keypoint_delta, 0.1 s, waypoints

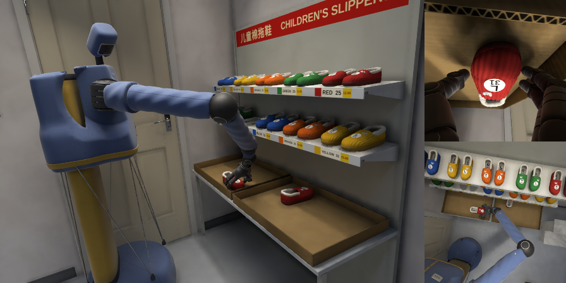R 89 687 1524, -28 80 54, -89 -1 -45, 102, tips 0 -63 177, 15 61 179, -15 62 178. Base. Camera 729, -2 26 97, 100 9 0

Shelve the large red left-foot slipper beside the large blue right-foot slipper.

R505509490499489514491490509t500499500i500500500m500500500 B500500500
